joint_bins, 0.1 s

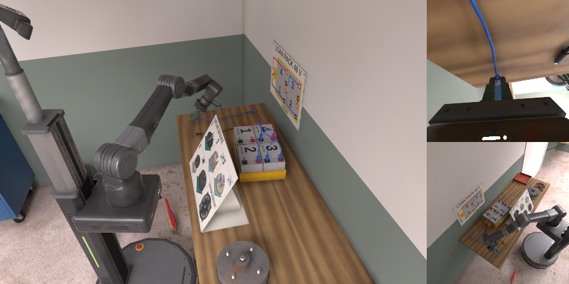R joints -69 83 21 34 94 63, 244 673 36, -61 -5 -79, 5 -100 2, 12. Torso joints 523. Base. Camera 525 -834 1013, -9 79 -61, 100 7 -6

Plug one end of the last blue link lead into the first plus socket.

127 117 146 117 120 132 0 128 128 128 128
